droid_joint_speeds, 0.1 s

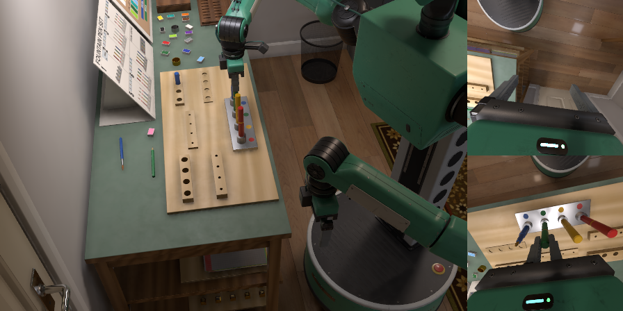R joints 58 91 -59 132 90 -89 66, 380 -423 159, 0 0 -100, 42 91 0, 16. L joints 90 43 -78 111 -85 102 -137, 532 178 243, 0 0 -100, 42 91 0, 110. Torso joints 590. Base. Camera 1037 690 1230, -34 -59 -73, -85 53 -4

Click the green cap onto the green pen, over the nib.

[0.00, -0.03, 0.00, 0.00, -0.01, -0.01, 0.02, 0.92, 0.00, 0.00, 0.00, 0.00, 0.00, 0.00, 0.00, 0.00, 0.001, 0.000, 0.000, 0.00]
